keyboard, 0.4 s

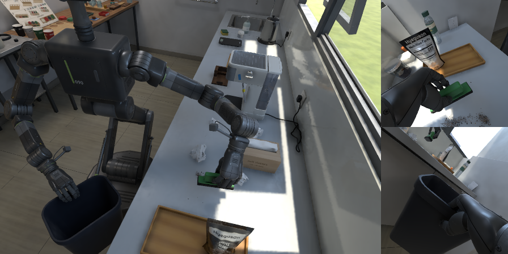R -448 888 477, 35 90 -27, 71 -44 -54, 0, tips 15 38 124, 20 54 125, 6 52 125, -12 52 120, -27 61 108. L 143 664 437, -24 97 11, 9 -9 99, 12, tips 17 -29 125, 26 -55 125, 5 -57 125, -12 -56 122, -27 -55 109. Base. Camera 1583, 5 68 73, 100 -7 0

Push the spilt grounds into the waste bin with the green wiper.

R> d36 f5 w61 i1 q6 middle -1 10 6 L> d8 r17 s71 i2 q15 j1 x12 thumb 1 -1 0 index 0 -2 3
